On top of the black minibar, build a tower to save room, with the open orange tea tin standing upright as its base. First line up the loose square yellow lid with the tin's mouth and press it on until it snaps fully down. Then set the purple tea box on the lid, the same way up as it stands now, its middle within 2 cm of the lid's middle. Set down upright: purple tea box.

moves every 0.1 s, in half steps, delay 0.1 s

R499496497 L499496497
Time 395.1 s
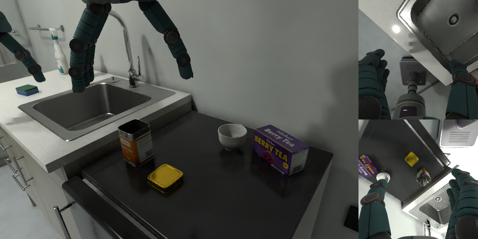C527 R473539383499600500400499494201t500381732i537616735m500616735r463616735e442379304 L345554449500600500600500506201t500620732i537383734m500383734r463383734e309407361

R502506494500496500500t500506500i500494500m500494500r500494500 L499496497
R508522490500488500500t500511500i500489500m500489500r500489500
R515542484500478500500t500511500i500489500m500489500r500489500
R520556482500472500500t500509499i500489499m500489499r500489499
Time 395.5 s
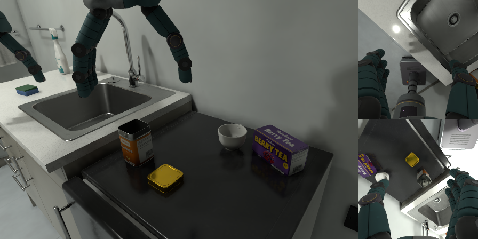C527 R474542382499600500401499489190t500389733i537607735m500607735r463607735e443380304 L345554449500600500600500506201t500620732i537383734m500383734r463383734e309407361

R525566480503470499500t500507499i500489499m500489499r500489499
R526572478503468499500t500506500i500489500m500489500r500489500
R524574477501468498500t500507500i500488500m500488500r500488500
R522574478501468498500t500508500i500487500m500487500r500487500
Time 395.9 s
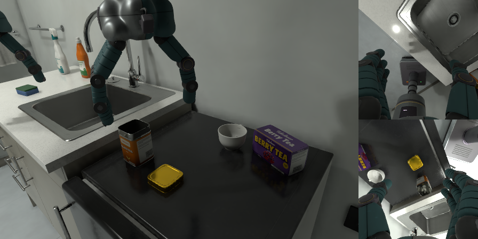C527 R480559378499600499407499463164t500399732i537592735m500592735r463592735e452388311 L345554449500600500600500506201t500620732i537383734m500383734r463383734e309407361

R520574482503466499500t500508500i500488500m500488500r500488500
R517576483503464499500t500509499i500488500m500488500r500488500
R514574486501462498500t500509499i500495500m500495500r500495500
R508570490501460498500t500510500i500496500m500496500r500496500
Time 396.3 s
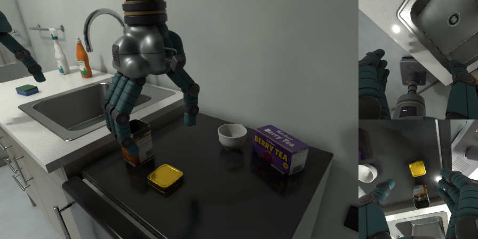C527 R484574375499600499417499444142t500408732i537578734m500578734r463578734e459395314 L345554449500600500600500506201t500620732i537383734m500383734r463383734e309407361

R504556495503466499500t500511500i500498500m500498500r500498500
R500542496503474499500t500500501
R499522497503486497500t500506500i500495500m500495500r500495500
R497508497501494498500t500502500i500499500m500499500r500499500
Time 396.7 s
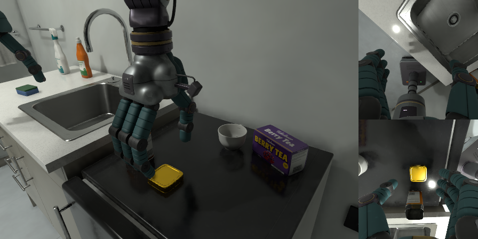C527 R485586375499600500433499426131t500415732i537575734m500575734r463575734e466404319 L345554449500600500600500506201t500620732i537383734m500383734r463383734e309407361

R497496497501500498500t500505500i500499500m500499500r500499500
Rt500512500i500496500m500496500r500496500
R499496497t500501500i500499500m500499500r500499500
R498514499t500504499i500494500m500494500r500494500
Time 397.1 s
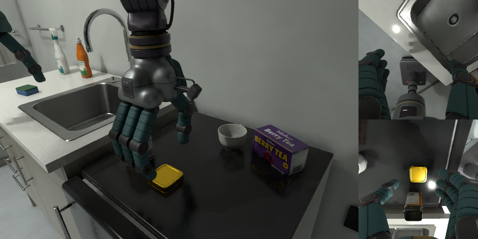C527 R485586374500600500433500426120t500424732i537572734m500572734r463572734e465404319 L345554449500600500600500506201t500620732i537383734m500383734r463383734e309407361

R496540500t500507499i500490500m500490500r500490500
R496560500t500511500i500488500m500488500r500488500
R496566500t500512500i500495500m500495500r500495500
R497556497t500505500i500496500m500496500r500495500
